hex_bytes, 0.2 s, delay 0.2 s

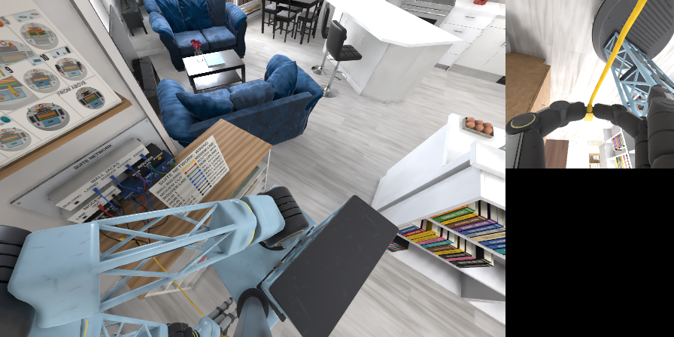R -109 890 -189, 43 90 -11, 36 -6 93, 8, tips 0 -17 157, 30 103 174, 0 14 160, -30 95 176. Base. Camera 1809, 0 84 54, 100 0 0

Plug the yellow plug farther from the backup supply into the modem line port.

7C57E6814800800800FFF800800800800800800800800800800800800800800800
